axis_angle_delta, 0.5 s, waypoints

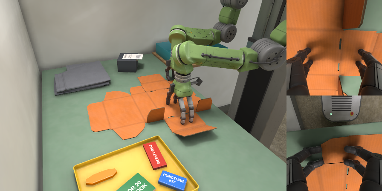R 345 -137 0, 1 8 -100, 0 100 8, 50, tips 19 -35 130, 18 31 131, -18 31 131, -18 -35 130. L 445 103 15, 0 0 -100, -1 100 0, 123, tips 18 70 146, 18 -69 147, -18 -68 146, -18 70 146. Base. Camera 806 719 540, -26 -80 -54, -95 32 0

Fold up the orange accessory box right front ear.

right position: 0.1 0.4 0.9; rotation: 0.84 0.53 0.09 0.8; gripper: 3.4; thumb: -0.1 0.9 0.0; index: 0.0 0.0 0.0; middle: 0.0 0.0 0.0; ring: 0.0 0.8 0.0
left position: -0.3 0.2 -1.6; rotation: 0.86 0.51 -0.11 0.4; gripper: 10.7; thumb: -0.1 -0.4 0.2; index: 0.0 0.4 0.1; middle: 0.0 0.1 0.1; ring: 0.0 -0.2 0.1
base: 0.0 0.0 0.0
